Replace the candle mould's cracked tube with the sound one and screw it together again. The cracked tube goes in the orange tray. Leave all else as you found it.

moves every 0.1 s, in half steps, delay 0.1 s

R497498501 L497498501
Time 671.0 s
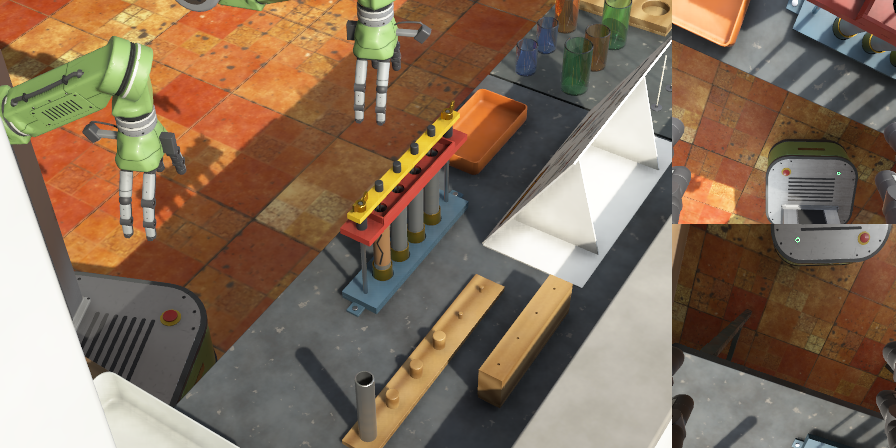C546 R415802563500600500523500597126t518426647i518574647m482574647r482426647e344767576 L504806629500600500478500403126t518574647i518426647m482426647r482574647e432758652

hold
B501501499
L495498501
L494500503 B502502498
R499500502 L491500504500498500500 B502503497
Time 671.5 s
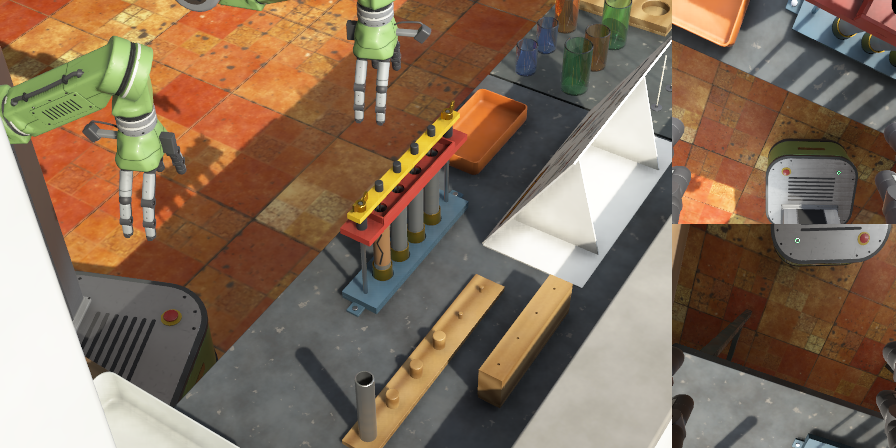C546 R415801563500600500523500597126t518426647i518574647m482574647r482426647e344766576 L504805629500600500478500403126t518574647i518426647m482426647r482574647e432758652

L491498504 B503504496
L491498504500498500500 B503505496
L489498503500498500500 B504505495
L486500504500498500500 B504506494
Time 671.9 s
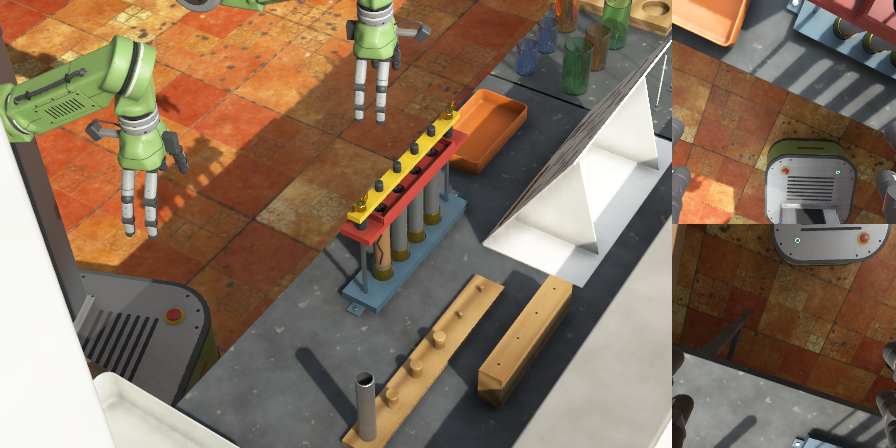C546 R416802564500600500524500597126t518426647i518574647m482574647r482426647e345767577 L504806629500600500478500402126t518574647i518426647m482426647r482574647e432759653

L485498505500498500500 B505507494
L484498504500496500500 B505508494
L483498506 B506508493
L483500506500496500500 B506508492
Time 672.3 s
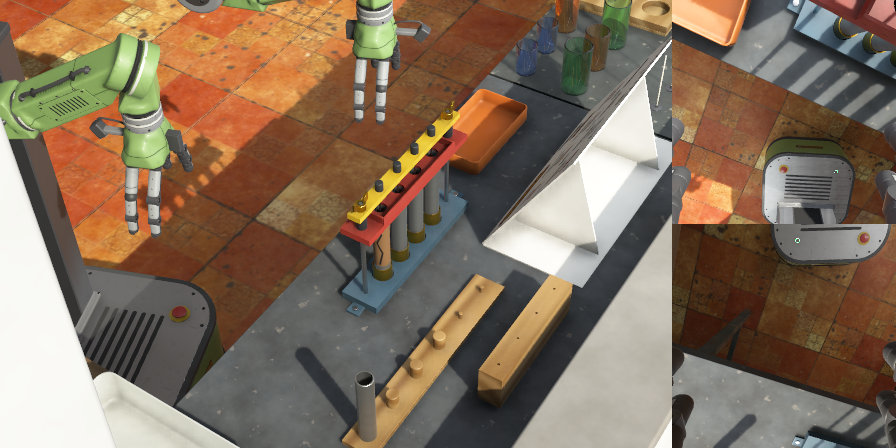C546 R417802565500600500526500597126t518426647i518574647m482574647r482426647e346767580 L504805629500600500478500402126t518574647i518426647m482426647r482574647e433760654

L483498506500496500500 B507509491
L481500505500496500500 B507510490
L478500506500496500500 B508510490
L477498508500496500500 B508511490
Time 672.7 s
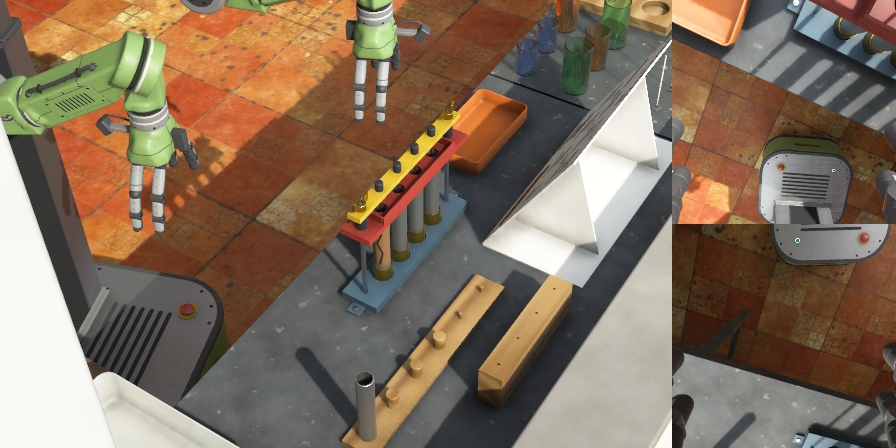C546 R419802566500600500528500596126t518426647i518574647m482574647r482426647e349767583 L504806629500600500478500402126t518574647i518426647m482426647r482574647e434762656

L475498507500496500500 B509511490
L475500507500496500500 B509512489
L476500509499496502500 B509512488
L474500508501496503500 B509513488
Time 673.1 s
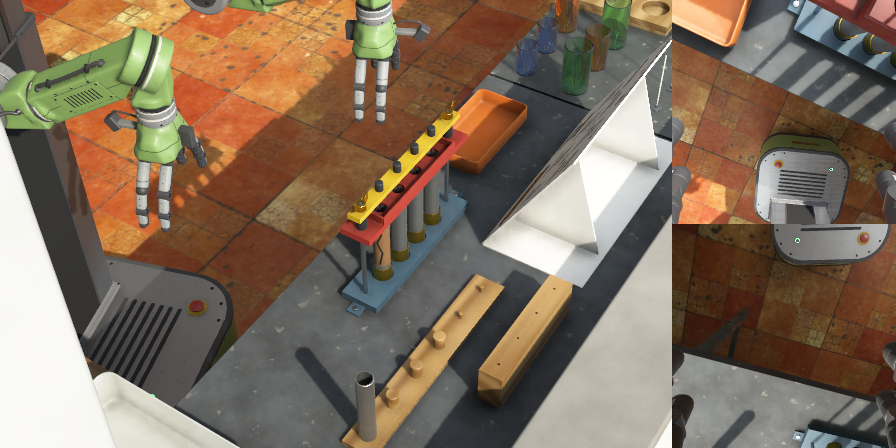C546 R422802568500600500531500595126t518426647i518574647m482574647r482426647e352767586 L504806629501600500478500402126t518574647i518426647m482426647r482574647e435764659

L474498508502494501500 B510513488
L473498507500494500500 B510513488
L473500507500494500500 B510513487
L472500509500494500500 B510514487
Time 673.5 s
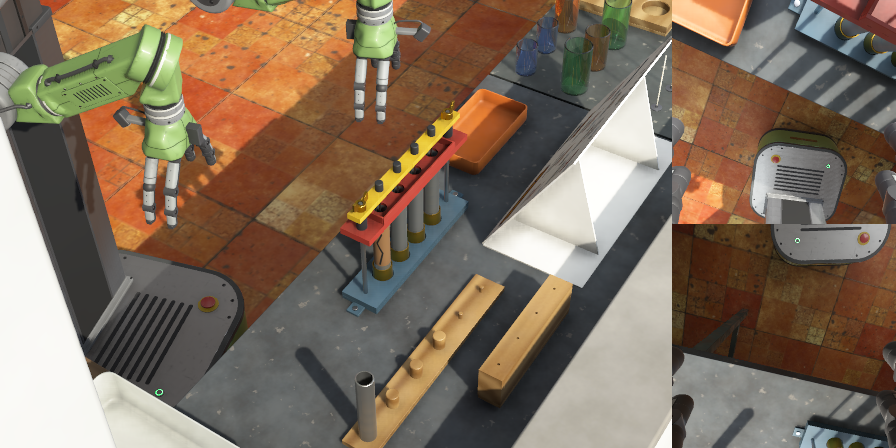C546 R425802569500600500535500594126t518426647i518574647m482574647r482426647e356767590 L504806630500600500478500402126t518574647i518426647m482426647r482574647e437766661

L472498509500494500500 B511514486
L472498509 B511514486
L472500509500496500500 B511514486
L472500509500494500500 B510515487
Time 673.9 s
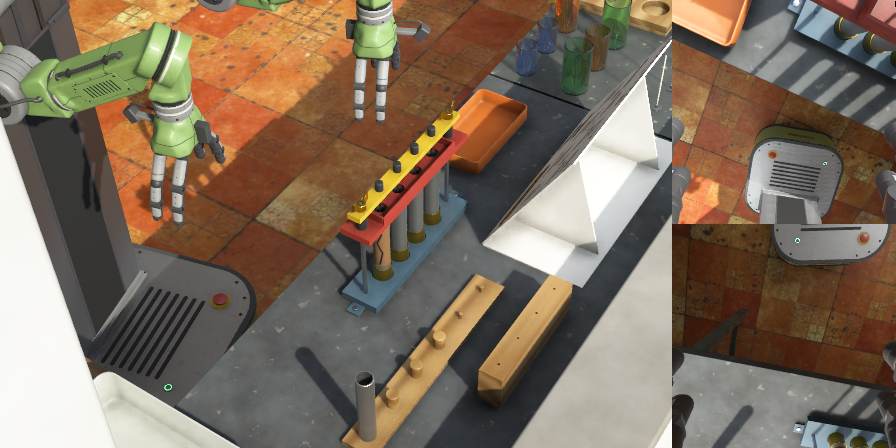C546 R428802571500600500538500592126t518426647i518574647m482574647r482426647e360767594 L504805630500600500478500402126t518574647i518426647m482426647r482574647e439767664

L470500508501494503500 B511515487
L470498508501494503500 B511515486
L472498509500494500500 B511514486
L473500507500494500500 B510514486
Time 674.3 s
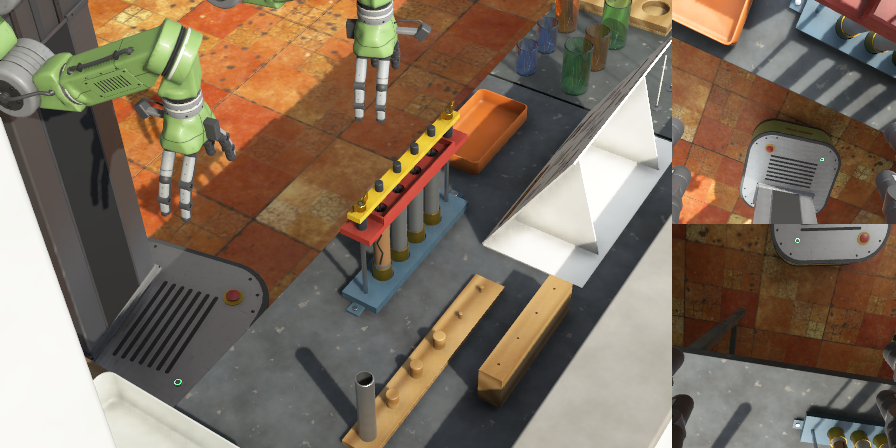C546 R432802572500600500542500591126t518426647i518574647m482574647r482426647e364767598 L504805630500600500479500402126t518574647i518426647m482426647r482574647e442768668

L470500508500494500500 B511514487
L470498508500494500500 B511515487
L472498509500494500500 B511514487
L474500508 B510514486
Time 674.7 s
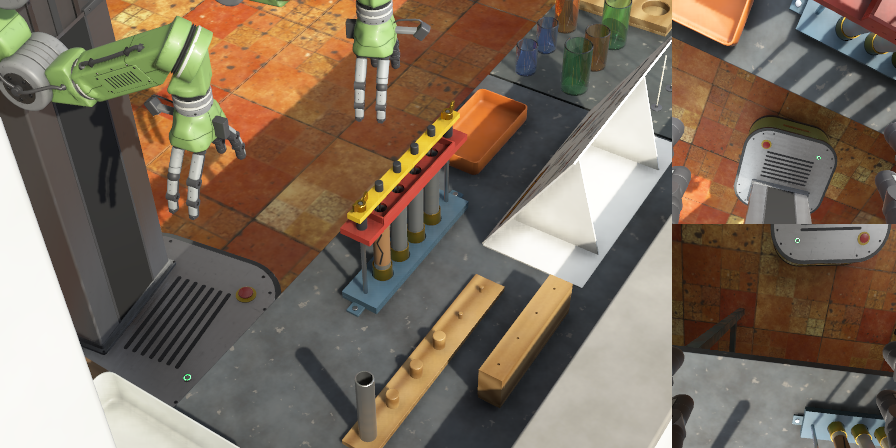C546 R435802573500600500545500589126t518426647i518574647m482574647r482426647e369767602 L504805630500600500479500402126t518574647i518426647m482426647r482574647e444769671

L474500508500496500500 B510514487
L473500507502494501500 B510514487
L473500507502494501500 B510513488
L475500507500494500500 B509512488
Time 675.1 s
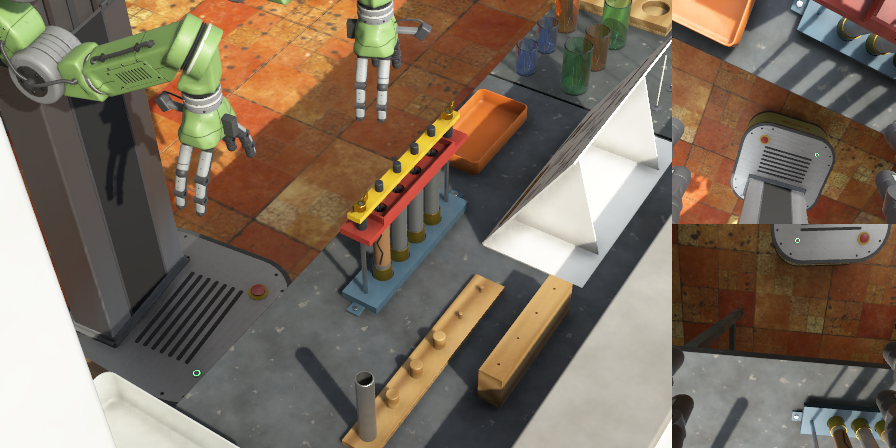C546 R439802575500600500549500587126t518426647i518574647m482574647r482426647e373767606 L504805630500600500479500402126t518574647i518426647m482426647r482574647e447770674

L475498507 B509512489
L475498507500496500500 B509512489
L475498507499496502500 B508511489
L480500507499496502500 B508511490
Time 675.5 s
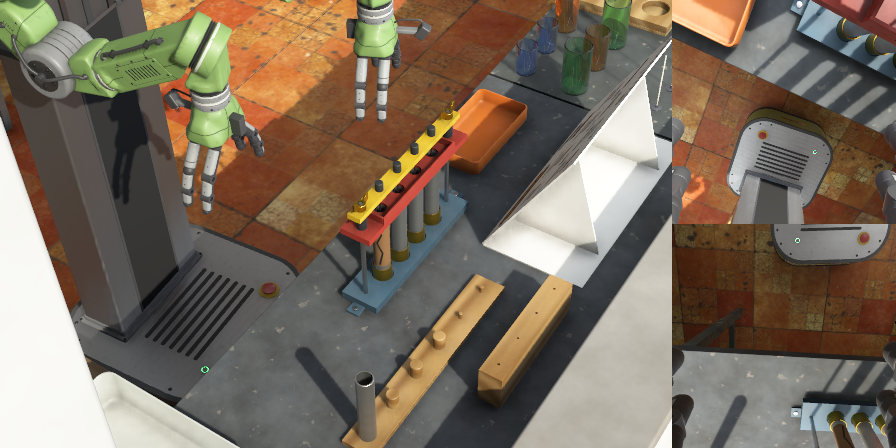C546 R442802575500600500552500586126t518426647i518574647m482574647r482426647e378767609 L504805630500600500479500402126t518574647i518426647m482426647r482574647e449770677

L480500507500496500500 B507510490
L480500507500496500500 B507510491
L481498505500496500500 B507509491
L481498505502496501500 B507509492
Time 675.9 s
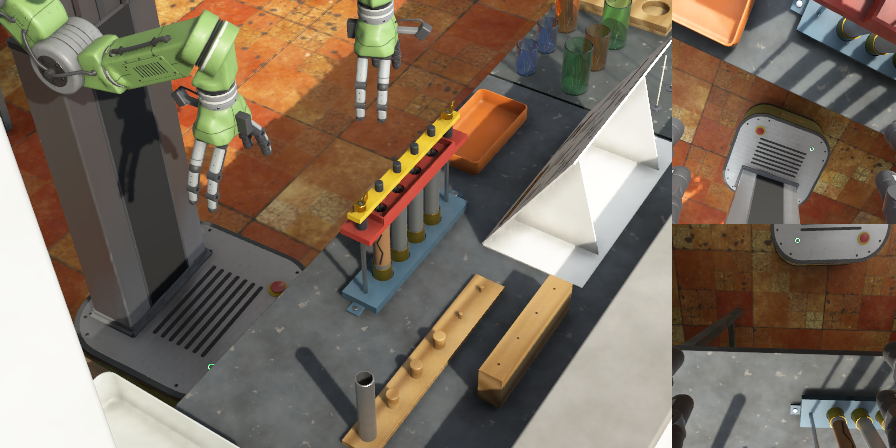C546 R444802576500600500554500584126t518426647i518574647m482574647r482426647e381767611 L504806631500600499479499402126t518574647i518426647m482426647r482574647e452771680

L484500504 B506508492
L485500505500498500500 B505507493
L486498504 B505506494
L486500504500498500500 B504506495
